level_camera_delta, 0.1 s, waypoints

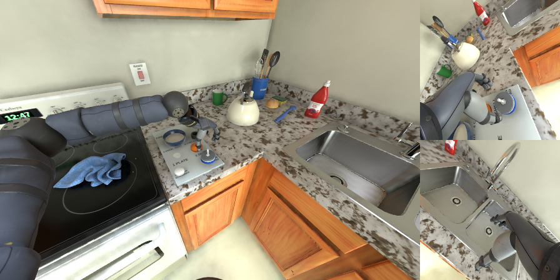R 573 256 78, 0 100 0, 75 0 66, 96, tips 15 -12 123, 21 106 124, 4 106 125, -13 107 122, -28 104 102. L -10 364 428, 0 100 0, -73 0 -69, 68, tips 15 -4 124, 24 -87 125, 7 -88 125, -10 -41 59, -22 -40 54. Base. Head 4 39. Camera 448, 0 63 78, 100 0 0

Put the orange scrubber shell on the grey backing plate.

R500500501501499500500 L472491535500499500503t500499500i499497500m500497500r500501504l500500502 B500500499 E499500
